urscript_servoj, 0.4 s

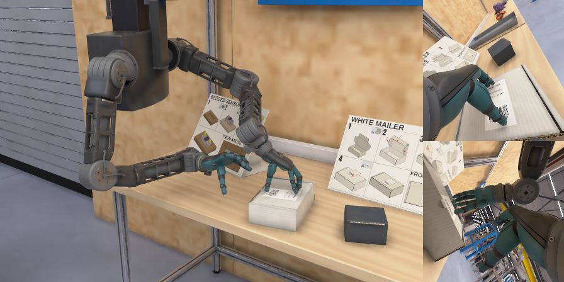R joints 0 27 -57 112 -82 -81 59, 442 -156 144, 68 -61 -42, 65 22 73, 96, tips 15 -12 123, 21 104 125, 4 107 125, -13 107 121. L joints 70 4 -97 75 32 -75 92, 578 -78 98, 4 0 -100, -99 -14 -4, 84, tips 15 3 126, 20 -95 127, 4 -97 126, -12 -96 122. Torso joints 442. Base. Camera 910 -1543 758, -35 88 -31, 93 36 -2
servoj([-0.0063, 0.4704, -0.9966, 1.9590, -1.4356, -1.4077, 1.0280]) # right
rq_move(0) # right
set_thumb([0.015, -0.012, 0.123]) # right
set_index([0.021, 0.104, 0.125]) # right
set_middle([0.004, 0.107, 0.125]) # right
set_ring([-0.013, 0.107, 0.121]) # right
servoj([1.2145, 0.0732, -1.6959, 1.3064, 0.5539, -1.3010, 1.6129]) # left
rq_move(33) # left
set_thumb([0.015, 0.003, 0.126]) # left
set_index([0.020, -0.095, 0.127]) # left
set_middle([0.004, -0.097, 0.126]) # left
set_ring([-0.012, -0.096, 0.122]) # left
set_torso([0.442])
set_base([0.000, 0.000, 0.0000])

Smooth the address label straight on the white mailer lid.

servoj([-0.0064, 0.4711, -0.9961, 1.9604, -1.4352, -1.4077, 1.0271]) # right
set_thumb([0.015, -0.013, 0.123]) # right
set_index([0.021, 0.106, 0.125]) # right
set_middle([0.004, 0.106, 0.126]) # right
set_ring([-0.013, 0.106, 0.122]) # right
servoj([1.3178, 0.1083, -1.6330, 1.4159, 0.6452, -1.4063, 1.5728]) # left
rq_move(0) # left
set_thumb([0.015, 0.012, 0.124]) # left
set_index([0.021, -0.105, 0.125]) # left
set_middle([0.004, -0.105, 0.126]) # left
set_ring([-0.012, -0.105, 0.122]) # left
